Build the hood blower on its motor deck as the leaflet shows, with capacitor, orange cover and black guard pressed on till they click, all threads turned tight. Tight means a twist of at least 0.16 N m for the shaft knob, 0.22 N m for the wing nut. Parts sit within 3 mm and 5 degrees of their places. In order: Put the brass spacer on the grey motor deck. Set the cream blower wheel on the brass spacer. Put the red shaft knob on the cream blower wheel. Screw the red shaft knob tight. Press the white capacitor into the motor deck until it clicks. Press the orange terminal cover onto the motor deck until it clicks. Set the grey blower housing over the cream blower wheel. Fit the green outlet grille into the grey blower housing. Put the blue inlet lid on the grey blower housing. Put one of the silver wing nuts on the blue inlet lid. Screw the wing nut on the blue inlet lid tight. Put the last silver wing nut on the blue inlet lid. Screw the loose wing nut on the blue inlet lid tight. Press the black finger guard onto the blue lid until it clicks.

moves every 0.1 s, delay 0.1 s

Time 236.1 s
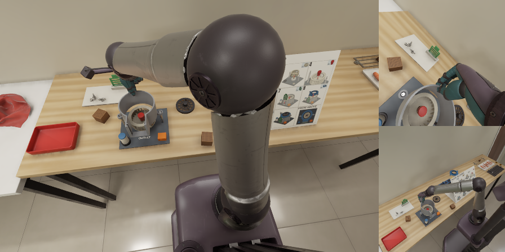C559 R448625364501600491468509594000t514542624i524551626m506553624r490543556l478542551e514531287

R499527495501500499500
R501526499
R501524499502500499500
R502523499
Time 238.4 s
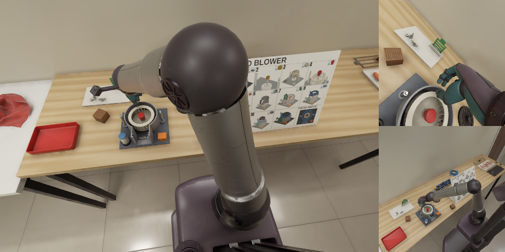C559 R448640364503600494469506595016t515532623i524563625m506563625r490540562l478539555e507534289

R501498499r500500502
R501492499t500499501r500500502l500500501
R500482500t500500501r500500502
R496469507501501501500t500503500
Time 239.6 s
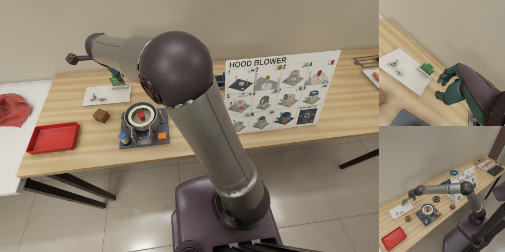C559 R431624386501600502480498598020t515529625i524564625m506564625r490540566l479539559e497542298

R474505536505506502500
R482506524504504501500
R490506515
hold
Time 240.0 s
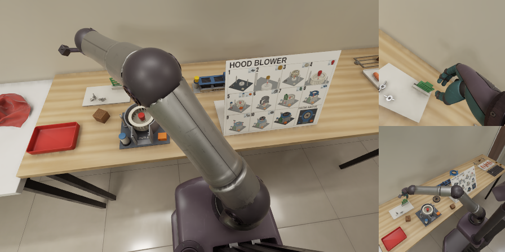C559 R422626400499600508487492599020t515530625i524564625m506564625r490540566l479539559e487553305

hold
hold
hold
R501499499
hold
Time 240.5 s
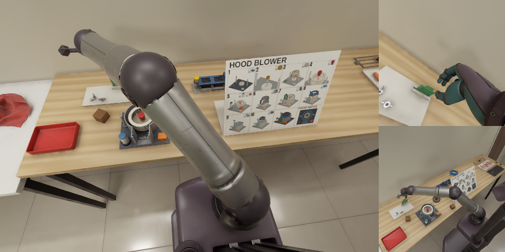C559 R420627402500600509488491599020t515530625i524564625m506564625r490540566l479539559e485555307

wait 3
R498505500
R496511501500501501500
R493517501
R492520502
R494521501
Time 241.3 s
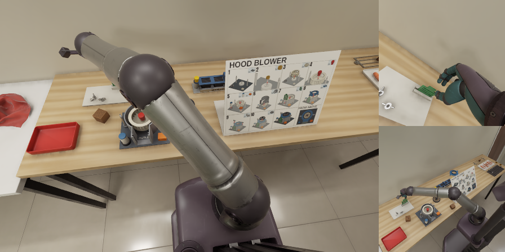C559 R419630402499600509488491599020t515530625i524564625m506564625r490540566l479539559e484557307

R498519500
R500515499
R501510499
hold
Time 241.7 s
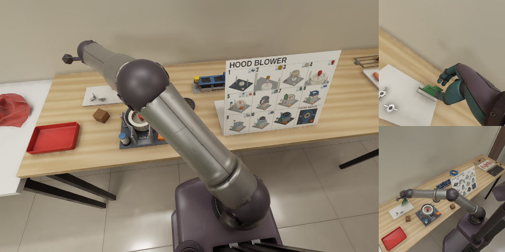C559 R417637403499600509489491599020t515530625i524564625m506564625r490540566l479539559e482561308

hold
hold
Rt500506500i500496500m500495500
hold
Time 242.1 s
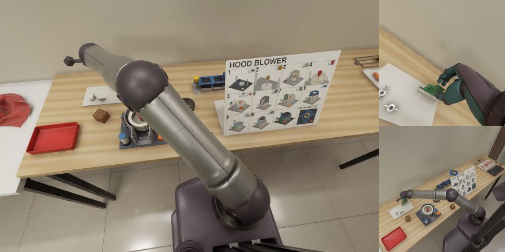C559 R417638403499600509489491599019t515530625i524564625m506564625r490540566l479539559e481561309

Rt500506500i500496500m500495500
Rt500505500i500496500m500495500
Rt500505500i500496500m500495500
Rt500505500i500496500m500495500
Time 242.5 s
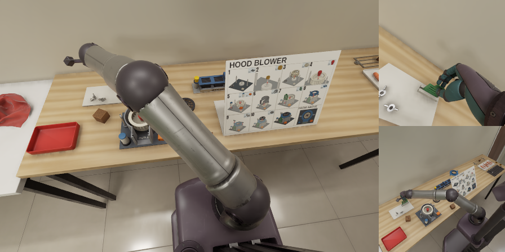C559 R417638403499600509489491599006t515537625i524558625m506557626r490540566l479539559e481561309

Rt500505500i500495500m500494500
Rt500501499i500495500m500500499
Rt500504499i500499500m500498499
Rt501509497i499499499m500496498r500500499l500500499
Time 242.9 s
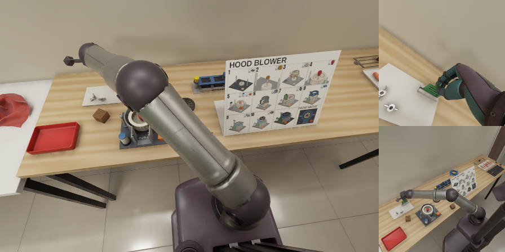C559 R417638403499600509489491599002t515538625i524554626m506555626r490540566l479539559e481561309

Rt501513496i499498498m499494498r500500497l500500497
R502496499i499496498l501500497
R502492499r500500497
R501486499m500494497r500500497l501501498
